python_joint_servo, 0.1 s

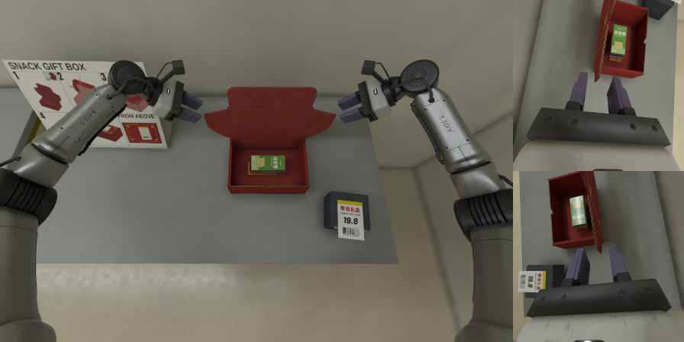R joints 51 41 -44 76 -77 81 -70, 597 -249 235, 0 74 -67, 100 0 0, 34. L joints 60 41 -63 80 -71 68 -64, 597 173 237, 0 -74 -67, -100 0 0, 35. Torso joints 428. Head 0 69. Camera 216 0 751, 36 0 -93, 0 -100 0
right.servo_j([0.894, 0.720, -0.765, 1.321, -1.346, 1.422, -1.218])
right.gripper.move(0.034)
left.servo_j([1.052, 0.709, -1.091, 1.398, -1.238, 1.185, -1.118])
left.gripper.move(0.035)
torso.move(0.428)
head.move(0.001, 1.200)

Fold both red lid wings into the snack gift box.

right.servo_j([0.883, 0.703, -0.774, 1.323, -1.360, 1.401, -1.215])
left.servo_j([1.055, 0.693, -1.120, 1.388, -1.239, 1.157, -1.121])
head.move(-0.001, 1.200)
